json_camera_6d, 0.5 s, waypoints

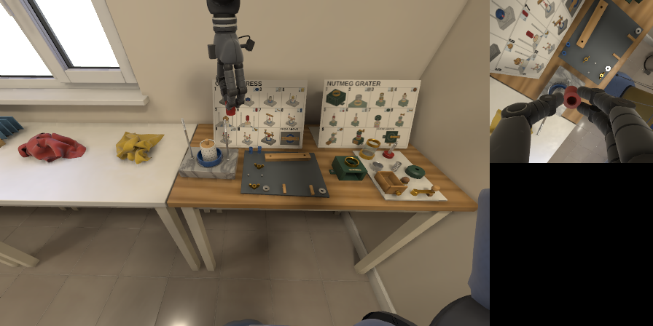R -47 -200 569, 1 73 68, 48 59 -65, 21, tips 0 -24 176, 15 19 178, -15 21 178. Base. Head -6 42. Camera 1349, 0 -74 -68
{"arm": {"position": [-0.047, -0.200, 0.569], "rotation": [0.879, -0.330, 0.343, 0.476, 0.593, -0.650], "gripper": 0.021, "thumb": [0.000, -0.024, 0.176], "index": [0.015, 0.019, 0.178], "middle": [-0.015, 0.021, 0.178]}, "base": [0.000, 0.000, 0.000], "head": [-0.106, 0.738]}

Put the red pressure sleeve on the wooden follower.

{"arm": {"position": [-0.136, -0.166, 0.606], "rotation": [0.883, -0.319, 0.344, 0.469, 0.595, -0.653], "gripper": 0.007, "thumb": [0.000, -0.016, 0.174], "index": [0.015, 0.012, 0.176], "middle": [-0.015, 0.015, 0.176]}, "base": [0.000, 0.000, 0.000], "head": [-0.105, 0.737]}
